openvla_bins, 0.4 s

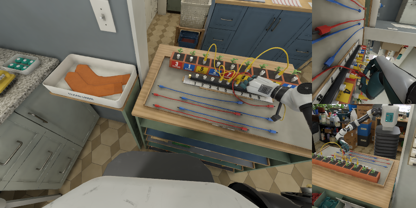R 466 -107 677, 11 -44 89, -98 -21 1, 2, tips 18 35 106, 18 58 108, 7 45 62, -11 44 56, -22 42 50. Base. Head 3 57. Camera 631, 0 -53 -85

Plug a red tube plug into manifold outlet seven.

155 110 151 155 146 108 0 128 128 128 128 128 128 128 128 128 128 128 128 128 128 128 128 128 128 128 128
